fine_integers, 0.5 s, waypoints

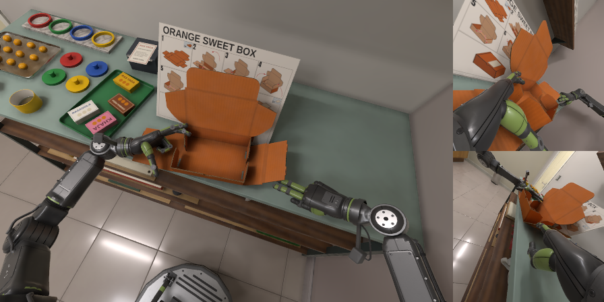R 557 -128 885, 3 24 -97, 9 97 24, 58, tips 24 76 101, 27 144 96, 4 153 103, -9 38 59, -21 38 54. L 494 278 910, -7 -99 -12, -98 9 -19, 96, tips 17 31 114, 29 -144 96, 20 -128 118, -10 -37 59, -21 -38 54. Base. Camera 299 24 1510, 43 18 -89, 49 -87 6
55746,-12776,88519,1429,30948,3714,5794,2388,7568,10057,2720,14423,9578,403,15301,10252,-940,3787,5891,-2145,3799,5424,49356,27751,90992,11326,-14762,12384,9600,1679,3056,11443,2859,-14408,9561,2043,-12772,11751,-955,-3730,5880,-2102,-3783,5450,0,0,0

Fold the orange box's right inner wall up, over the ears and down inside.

54902,-12690,88650,1560,30963,3633,5864,2357,7506,10072,2648,14420,9701,541,15510,9838,-953,3792,5854,-2120,3801,5434,49411,27775,90195,11540,-14385,12061,9600,1711,3096,11416,2667,-14319,9680,886,-12809,12215,-973,-3720,5840,-2051,-3792,5466,2,6,-1
